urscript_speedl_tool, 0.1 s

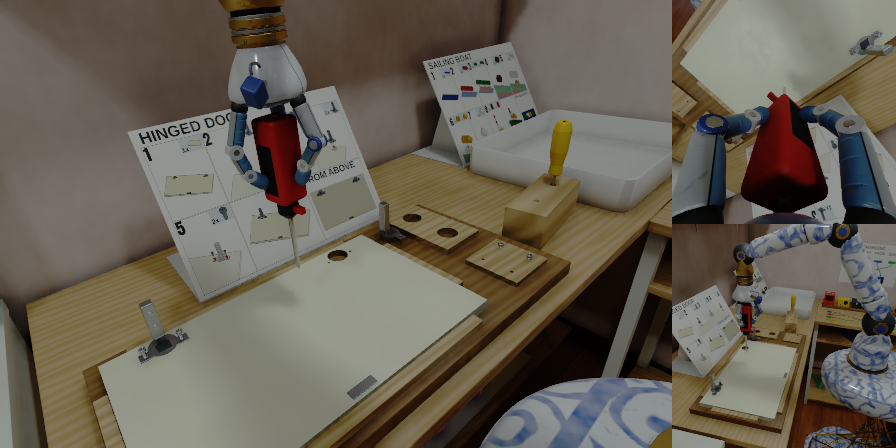R -83 179 477, 1 100 1, -88 0 48, 41, tips 0 -27 145, 23 14 146, -27 15 146. Base. Camera 416, -4 48 88, 100 9 0

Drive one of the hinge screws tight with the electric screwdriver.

speedl(in_tool([0.187, 0.140, 0.013, 0.00, 0.00, 0.00]), a=5)
rq_move(207)
set_thumb([0.000, 0.000, 0.000])
set_index([0.000, 0.000, 0.000])
set_middle([0.000, 0.000, 0.000])
set_base([0.000, 0.000, 0.00])
